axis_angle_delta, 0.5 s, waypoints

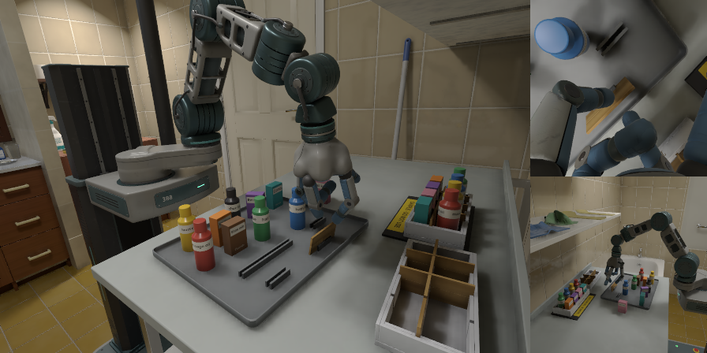R 581 85 71, 2 17 -98, 100 -8 1, 21, tips 0 -20 157, 126 0 136, 0 20 158, 24 0 99. Base. Camera 808 -384 315, -60 74 -30, 79 61 -6

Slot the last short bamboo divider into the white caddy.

position: -0.1 0.0 -2.7; rotation: -0.11 0.58 -0.81 0.3; gripper: 2.1; thumb: 0.0 -0.1 0.0; index: 0.1 0.0 0.0; middle: 0.0 0.0 0.0; ring: 0.0 0.0 0.0
base: 0.0 0.0 0.0
